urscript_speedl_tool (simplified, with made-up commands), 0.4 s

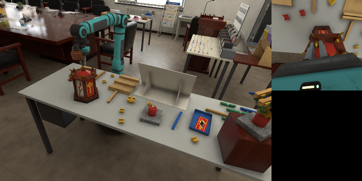R -351 501 1065, 0 100 0, 100 0 -5, 17. Camera 1518, 4 56 83, 100 -7 0

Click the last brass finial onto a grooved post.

speedl(in_tool([0.000, 0.002, 0.019, 0.00, 0.00, 0.00]), a=5)
rq_move(255)
